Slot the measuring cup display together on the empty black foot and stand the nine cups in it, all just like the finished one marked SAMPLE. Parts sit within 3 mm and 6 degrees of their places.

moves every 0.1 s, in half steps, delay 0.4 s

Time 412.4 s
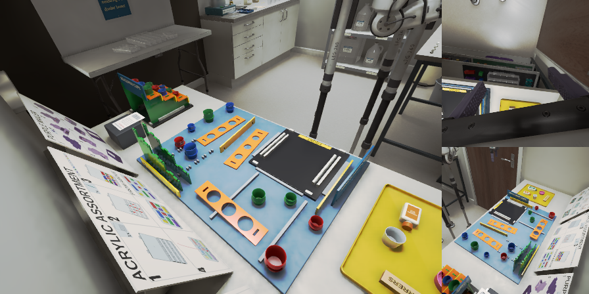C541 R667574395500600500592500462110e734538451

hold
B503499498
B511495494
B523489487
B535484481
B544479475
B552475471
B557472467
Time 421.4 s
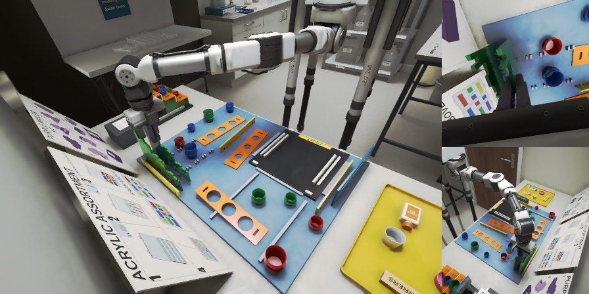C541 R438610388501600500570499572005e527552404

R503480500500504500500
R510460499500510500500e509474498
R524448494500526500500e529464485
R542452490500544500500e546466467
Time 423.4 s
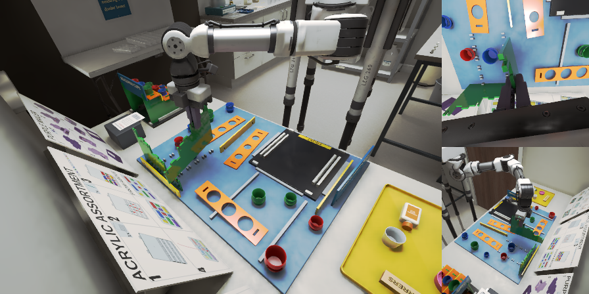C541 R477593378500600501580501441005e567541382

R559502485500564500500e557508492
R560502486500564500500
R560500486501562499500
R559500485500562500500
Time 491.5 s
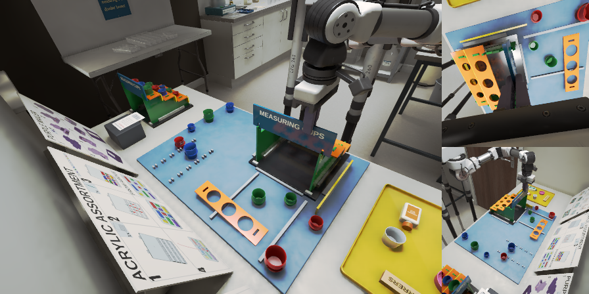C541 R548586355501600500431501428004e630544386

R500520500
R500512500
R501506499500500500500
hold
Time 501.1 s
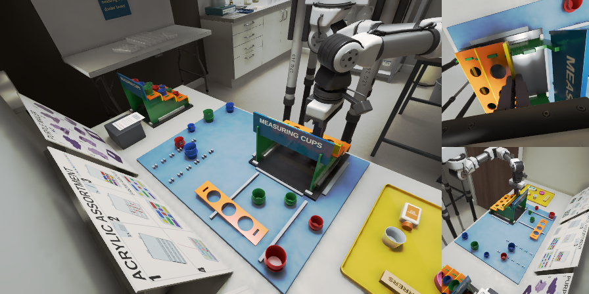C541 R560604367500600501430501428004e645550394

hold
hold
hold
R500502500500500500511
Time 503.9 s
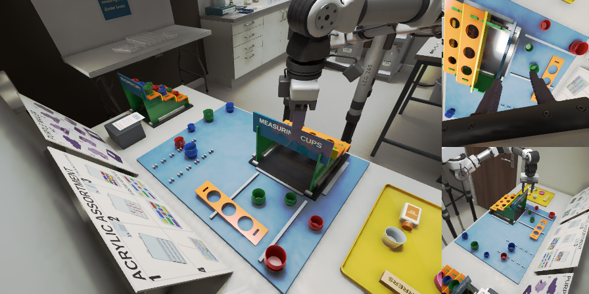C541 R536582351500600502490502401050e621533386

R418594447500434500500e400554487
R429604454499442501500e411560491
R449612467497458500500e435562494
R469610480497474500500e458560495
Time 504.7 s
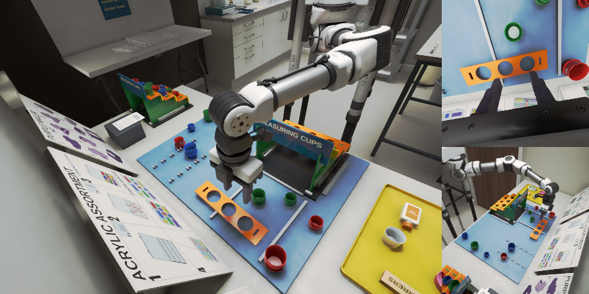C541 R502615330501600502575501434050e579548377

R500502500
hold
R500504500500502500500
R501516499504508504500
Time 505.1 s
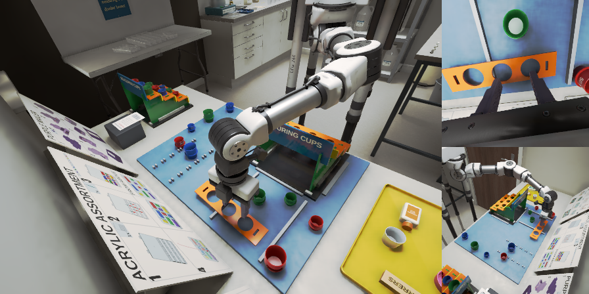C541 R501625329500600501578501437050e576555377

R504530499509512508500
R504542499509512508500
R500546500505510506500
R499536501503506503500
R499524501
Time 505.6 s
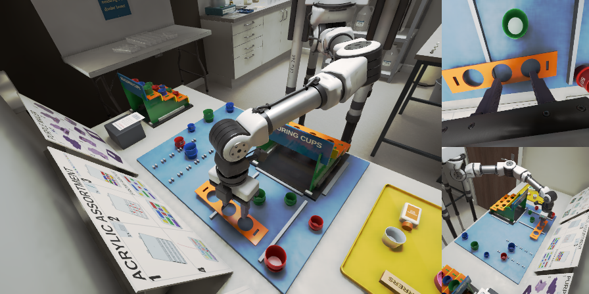C541 R501626329499600502576502435050e576557377

R499512501
hold
hold
R500502500500500500460
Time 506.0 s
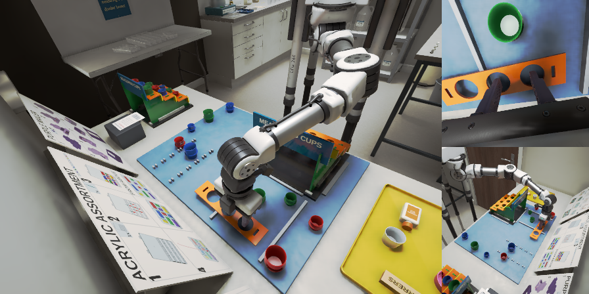C541 R501635329495600507572509431050e577563376

R500500500500500500460
R500500500500500500460
hold
R500500500501500501464
hold
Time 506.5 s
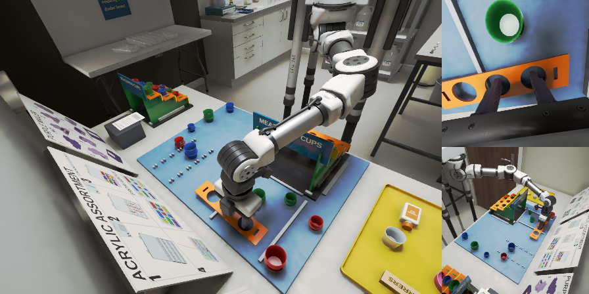C541 R501636329495600507571508430050e577564376

R500498500500500500500
R500486500
R500470500e500478500
R501456501e506472500
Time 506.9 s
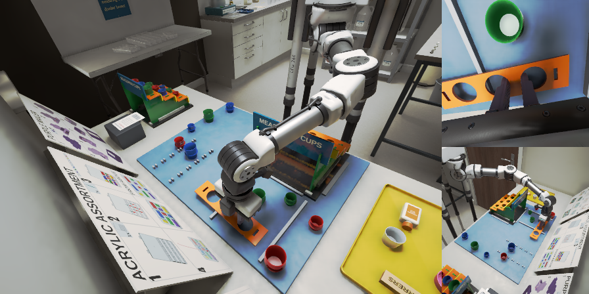C541 R501636329495600508571509430019e577564376

R501454501e503472500
R501468501
hold
hold
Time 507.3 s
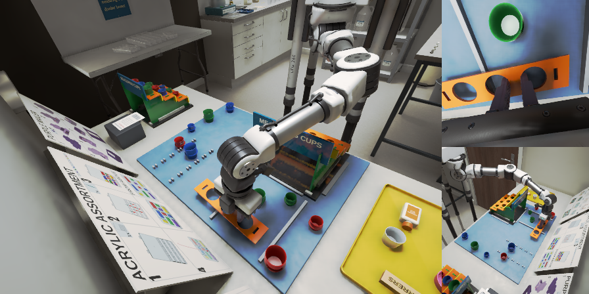C541 R501633329495600507571509430019e577562376

hold
R500484500
R504462502
R512432508
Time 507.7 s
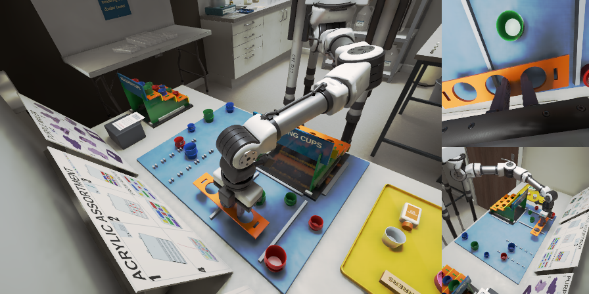C541 R501627329495600507571509430019e578558376

R523412517e534446502
R539398529499500499500
R554398540
R569406551499500499500e587434513
R579416558499500496500e592432522
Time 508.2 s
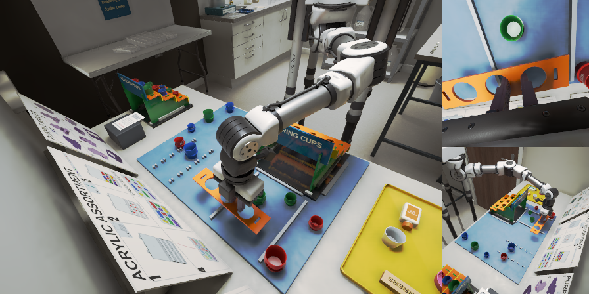C541 R502620330495600507571509431019e580555376

R587426564499500496500e596450524
R590432567499500496500e599476524
R593442567e602480530
R595450570499500496500e601478538
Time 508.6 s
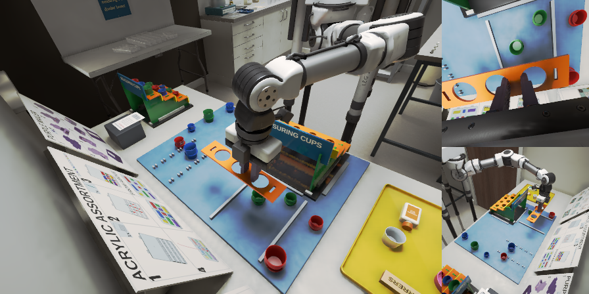C541 R512600338495600505571507430019e594541378

R599462575499500496500e603502537
R598480573499500496500
R582520558
R558554544500500497500
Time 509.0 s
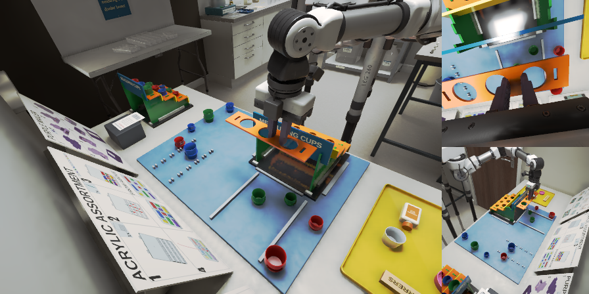C541 R530586351498600503572504430019e615533383

R531562526
R511552509e515520502
R496552496e499518493
R489556488
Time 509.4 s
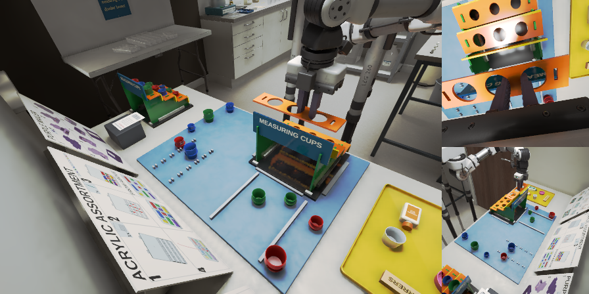C541 R549582365500600501572501430019e635534391

R485552484
R484538482
R488518489
hold
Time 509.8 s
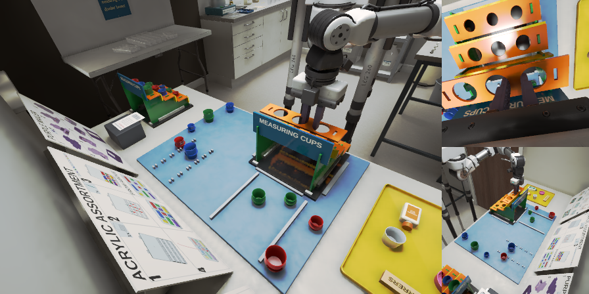C541 R553594368501600501572500430019e639539392

R500500500
hold
hold
R500502500499500499500
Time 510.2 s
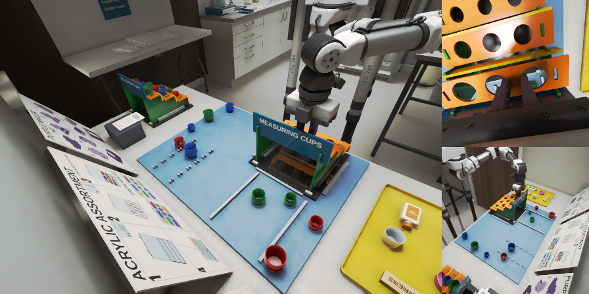C541 R550602365501600502572501430019e636544389

R500504500497500497500
R500508500
R500510500
R500512500
R500510500
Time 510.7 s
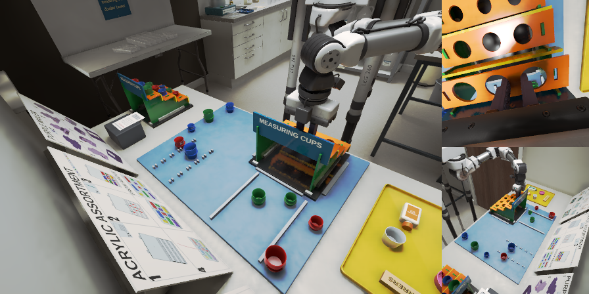C541 R550602365501600501572500430019e636544389

hold
hold
hold
R500502500500498503500
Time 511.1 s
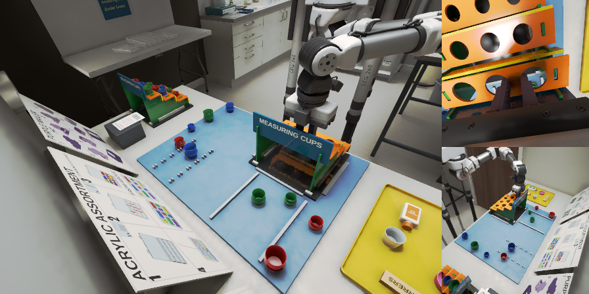C541 R550604365502600500572499430019e636544389

R500506500501498504500
R500506500
R500504500500500500531
R500504500500500500500
hold
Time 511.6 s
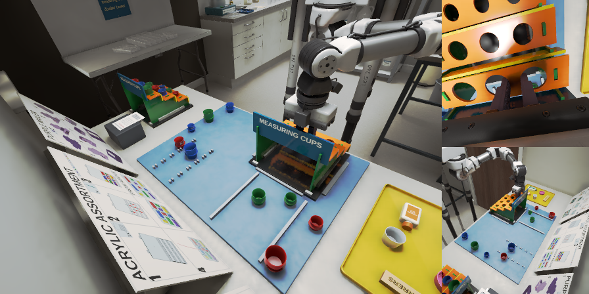C541 R550605365501600500572499431019e636545389

hold
hold
hold
R500496500
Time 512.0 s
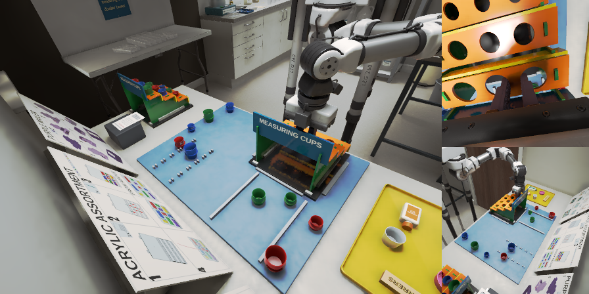C541 R550606365500600501572500431019e637546389

R500482500e501484504
R497464503
R482448522500498500500
R461444546500496500516
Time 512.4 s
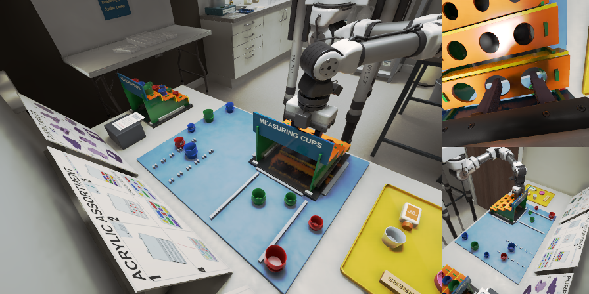C541 R550606365500600501572500431050e637546389

R436462573500494500500e453464486
R420488590500492500500e436468479
R412506600500492500500e421476474
R411514601500492500500e412480474
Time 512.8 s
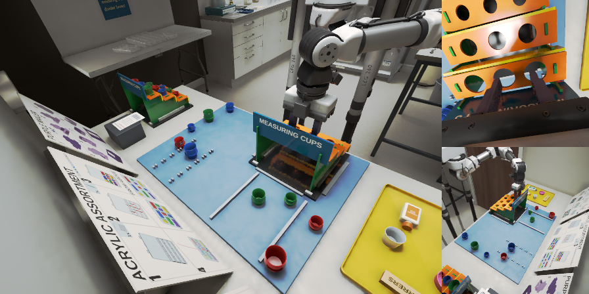C541 R548598368500600501573500432050e636542389

R412516603500492500500e403498469
R412516603501492501500e393522467
R411516601501492501500
R412516600501492501500
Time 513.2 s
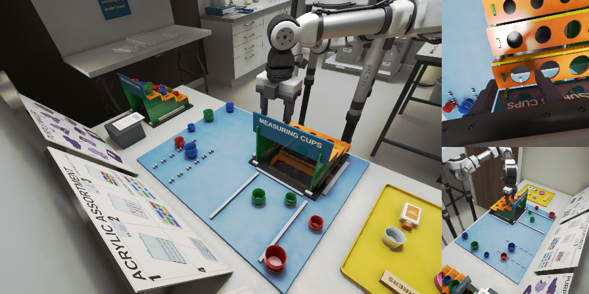C541 R531596386500600500577500436066e624536386

R412514600500492500500
R414516601500492500500e370490511
R411516601501492501500e370490523
R411518601501492501500e372496531
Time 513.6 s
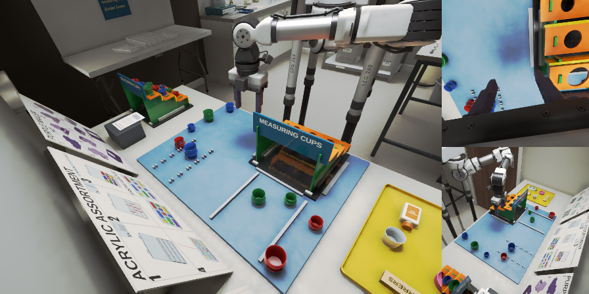C541 R513599407501600500580499440066e602537380

R412524600501492501500e373504538
R417532596499492501500
R429550582500492500500
R443566565501494501500
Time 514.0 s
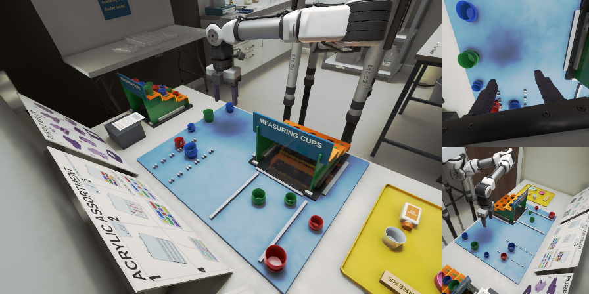C541 R495602428501600500584499445066e575535381

R465564536
R487550512e480520507
R497528500
R501510499
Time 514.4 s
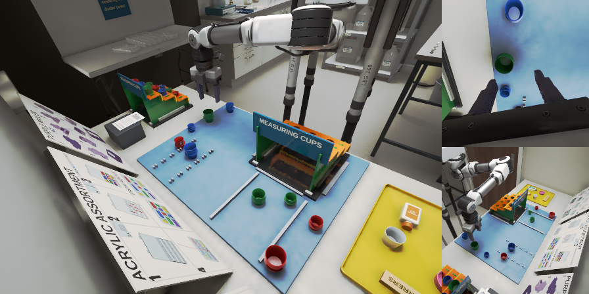C541 R479611447502600499587498450066e549538390

hold
hold
R500504500500490500500
R500508500500480500500
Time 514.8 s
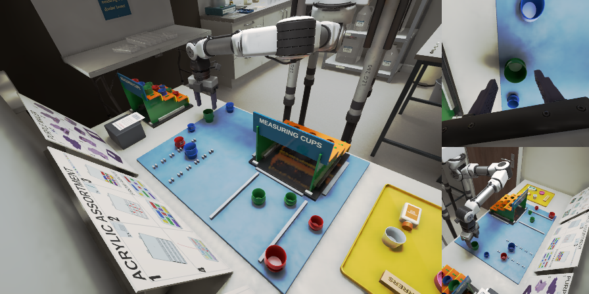C541 R476619450501600500587499451066e543543393

R501514501500468500500
R501520501500462500500
R501528501500472500500
R500532500500486500500
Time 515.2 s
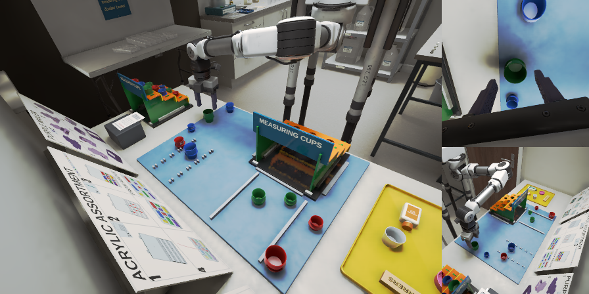C541 R476620450501600500589499455066e543543393

R500530500e494508503
R500522500500500500473
hold
hold
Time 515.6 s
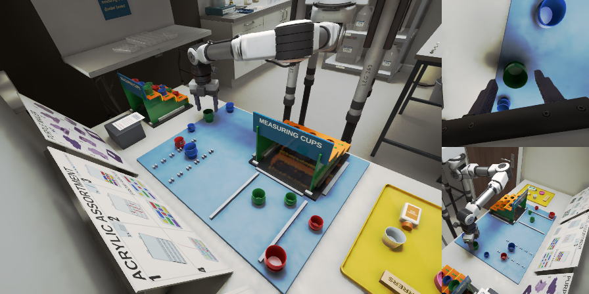C541 R476625450501600500597499474066e542545393

hold
hold
hold
R500498500
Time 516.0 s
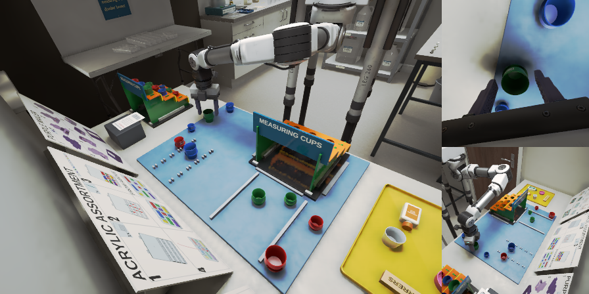C541 R476628450501600500597499475066e541546393

R500486500
R504470499
R525452489500506500500
R542446481500510500500
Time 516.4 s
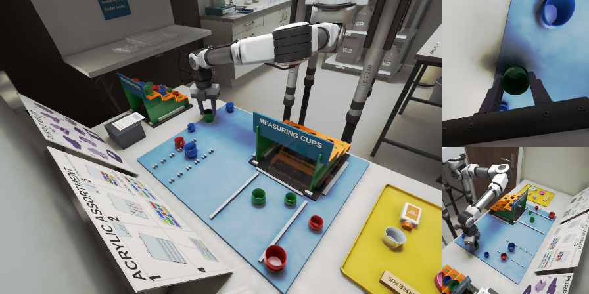C541 R476628450501600500597499475043e541546393

R535462485500508500500
R515486492
R501500499
hold
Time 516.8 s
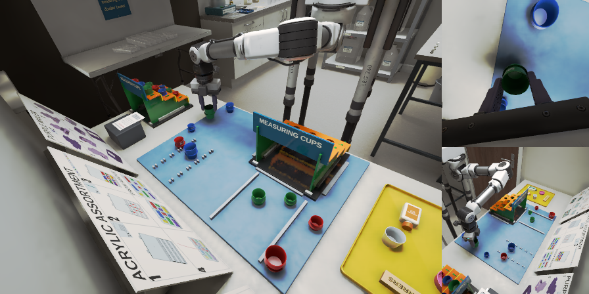C541 R479621449501600500596499473043e544543392

R501496501
R506482497500502500500e508484500
R515464492500504500500e521474497
R545448478500510500500e553474482
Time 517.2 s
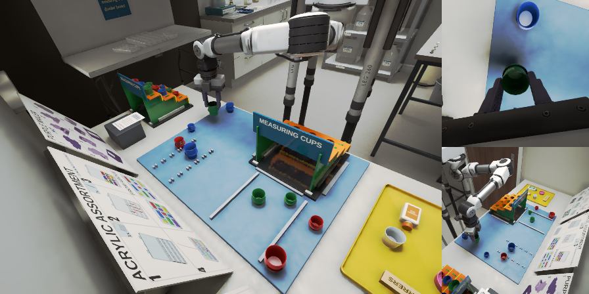C541 R482618447501600500595499470043e549541390

R577442463500518500500e584502459
R601448448500524500500e615510451
R611458435500528500500
R613464426500532497500
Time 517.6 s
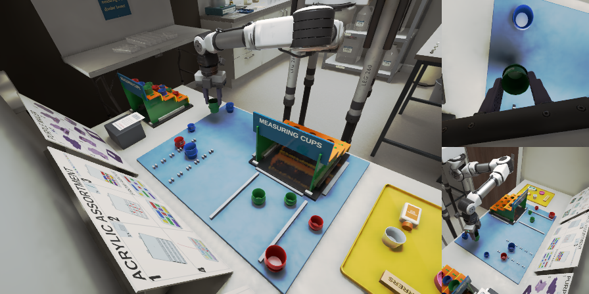C541 R484613446501600500595499468043e551538389

R611466420500532497500
R605468414500532497500e655516490
R602468406499532499500e654512507
R595468402499532499500e648508521
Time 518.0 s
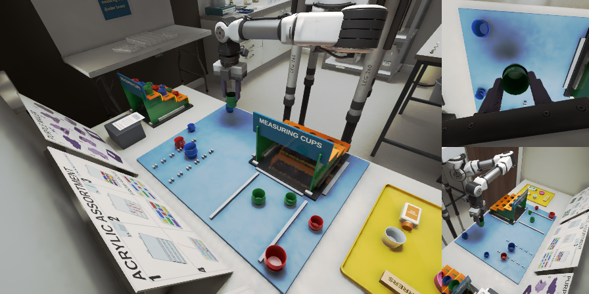C541 R505603435499600500588501452043e573538381

R589468396499532499500e633516529
R580468388500532497500e615526529
R573468384500532497500e595524531
R566468379499532499500e579498537
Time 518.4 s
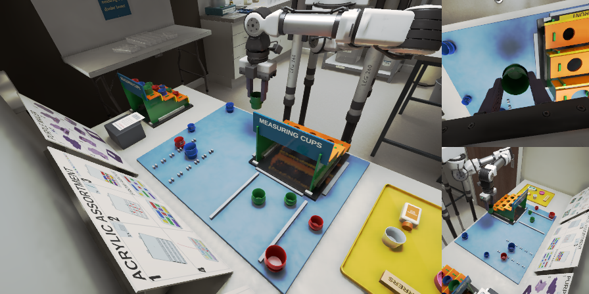C541 R527596417500600500574500433043e605541379

R561468376499532499500e562474539
R554470371499532499500e541482528
R545480371499530499500e523488517
R535506386500526500500e511492509
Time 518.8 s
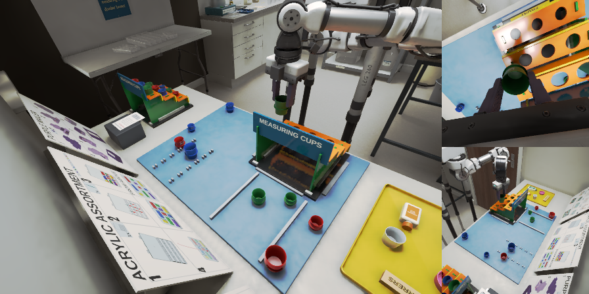C541 R543589395500600501557501418043e629546385

R523530409500520500500e504502502
R511544447497512500500
R504544478
R499528496
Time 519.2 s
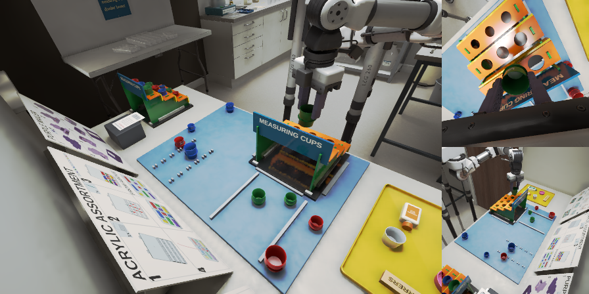C541 R553584369500600501538501407043e638543391

R500510500
hold
hold
R501506499
